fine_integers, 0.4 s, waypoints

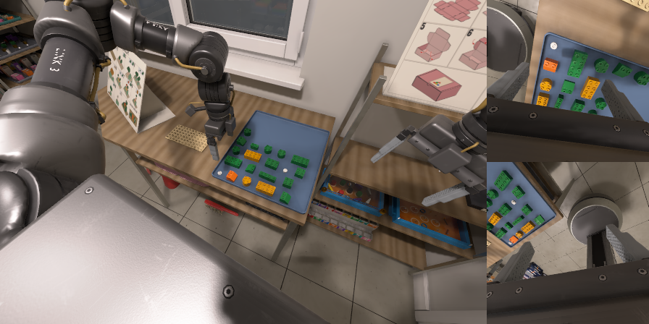R 468 -131 286, -5 21 -98, -32 -93 -18, 110. L 470 326 133, -1 -3 -100, 98 18 -2, 110. Camera 115 38 619, 53 31 -79, 51 -86 0
46784,-13095,28582,-28989,4730,1230,11000,46969,32622,13320,20041,24048,-532,11000

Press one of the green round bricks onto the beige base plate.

46785,-13093,28608,-28986,4731,1228,11000,47345,33194,13760,20333,23932,-5,11000
